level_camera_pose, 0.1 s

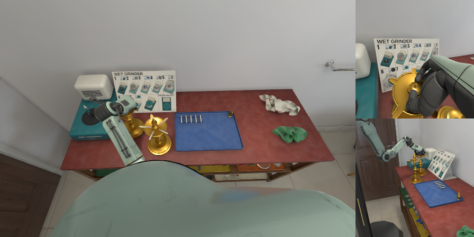R -312 709 534, -34 90 26, 60 0 80, 14, tips 23 32 129, 24 78 131, 8 54 76, -13 51 68. Base. Head -23 57. Camera 939, 0 84 55, 100 0 0
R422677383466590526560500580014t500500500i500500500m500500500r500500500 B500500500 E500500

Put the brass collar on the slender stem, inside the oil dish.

R422677383466590526560500580000t499505498i501494497m499500501
